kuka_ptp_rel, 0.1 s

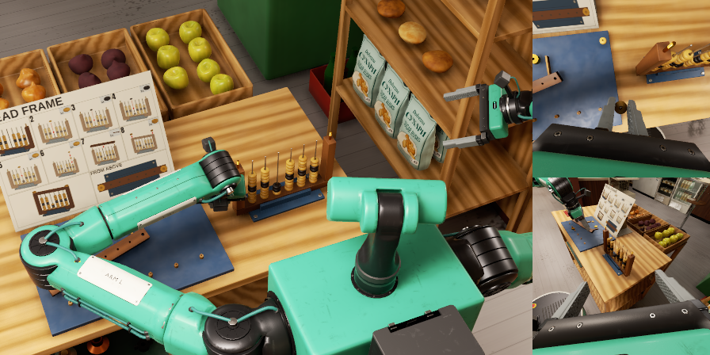R joints 15 56 38 128 -70 94 -28, 413 -375 359, 51 70 -50, 86 -45 25, 110. L joints 87 43 -84 126 -109 86 67, 520 126 167, 36 -10 -93, -26 -97 0, 20. Torso joints 582. Base. Camera -590 475 1588, 61 -25 -75, -36 -93 2

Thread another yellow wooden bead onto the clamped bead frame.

L: PTP_REL {A1 1.14, A2 -2.76, A3 0.90, A4 -1.58, A5 1.67, A6 0.71, A7 -1.39}
L: GRIP(17.4)
